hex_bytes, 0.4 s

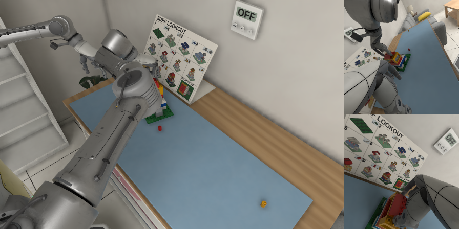R -103 632 811, 2 100 -4, 93 -1 37, 38, tips 13 15 134, 17 88 136, 7 49 67, -11 47 60. L -347 640 859, 0 100 0, -95 0 30, 52, tips 11 -4 134, 16 -97 135, 7 -47 80, -11 -43 71. Base. Camera 1585, 0 73 69, 100 0 0

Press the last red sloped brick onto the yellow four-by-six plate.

812803834800800800C9080D7FF7FF800800800800800800800800800800800800800800800805800800800800800800800800800800800800800800800
